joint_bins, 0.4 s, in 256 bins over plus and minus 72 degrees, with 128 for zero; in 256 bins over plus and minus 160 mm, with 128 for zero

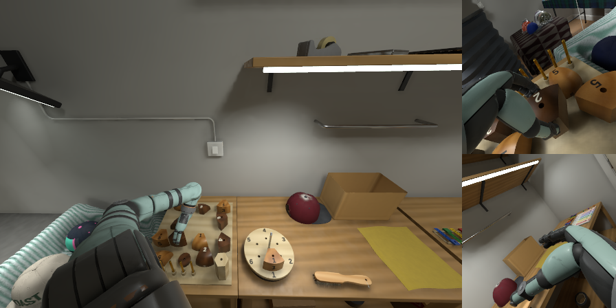R joints -33 25 9 127 119 -28 11, 320 -272 1076, 49 87 -2, 87 -49 6, 81, tips 13 -10 103, 18 89 104, 3 90 105. L joints 0 65 -15 76 132 -137 -85, 185 550 887, -20 21 -96, 71 71 0, 50, tips 13 -8 104, 18 -70 105, 3 -70 105. Torso joints 378. Base. Head 46 28. Camera 64 68 1537, 60 64 -48, 72 -69 -1

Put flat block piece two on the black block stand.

128 128 128 128 128 128 128 255 128 128 128 128 128 128 128 128 128 146 140 113 135 155 131 155 110 128 128 128 128 128 128 128 128 128 128 128 128 128 128 128
